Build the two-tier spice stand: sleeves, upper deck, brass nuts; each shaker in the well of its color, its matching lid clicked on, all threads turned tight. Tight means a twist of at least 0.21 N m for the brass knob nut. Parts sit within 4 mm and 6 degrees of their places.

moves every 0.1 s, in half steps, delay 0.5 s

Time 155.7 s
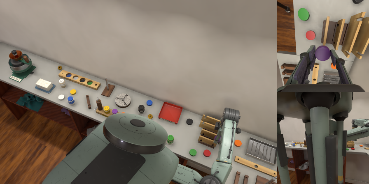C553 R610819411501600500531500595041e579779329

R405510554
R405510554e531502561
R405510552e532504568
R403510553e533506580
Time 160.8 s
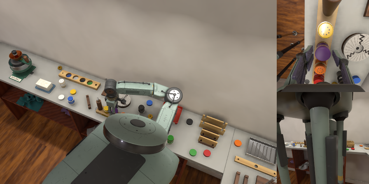C553 R458830466500600500531500595055e547778454

R500520500
R500526500e502506501
R500524500
R500526500
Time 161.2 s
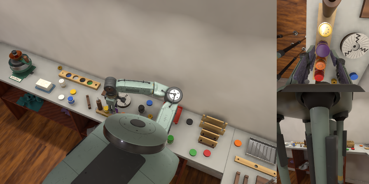C553 R458826466500600500531500595039e547777454

hold
hold
R500510500500500500504
R504492500
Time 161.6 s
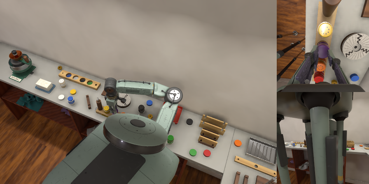C553 R458828466500600500531500595026e547778454

R526476498500498500500
R556464493500496500500
R584462489500494500500e570496455
R600466489500492500500e583502444
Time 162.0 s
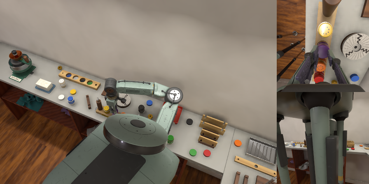C553 R458828466500600500531500595026e547777454

R608470486498490499500e586512438
R612474484498490499500e583514430
R610478478499490497500e581496413
R609480471501488498500e578494401
